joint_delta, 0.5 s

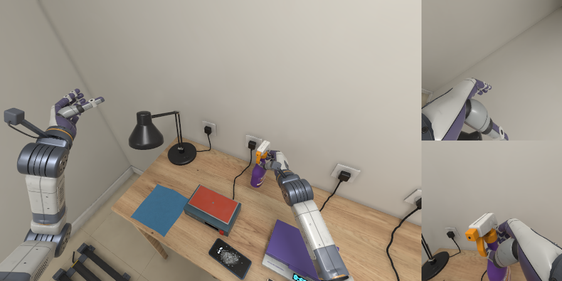R joints 28 40 -24 94 -138 36 -116, 690 -242 1134, 44 68 -58, 89 -43 17, 24, tips 15 38 122, 19 81 129, 2 72 126, -13 79 121, -28 80 109. L joints 43 28 -9 130 -2 -85 124, 596 281 1469, 93 -37 7, -38 -92 9, 96, tips 15 12 123, 21 -106 124, 4 -106 125, -13 -107 122, -28 -104 102. Torso joints 877. Camera 163 -175 1774, 68 16 -71, 17 -98 -7

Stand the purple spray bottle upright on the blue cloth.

R507429446568472544493485t502529485i501495500m502476490r500500500l500500500 L500500501502501498500500
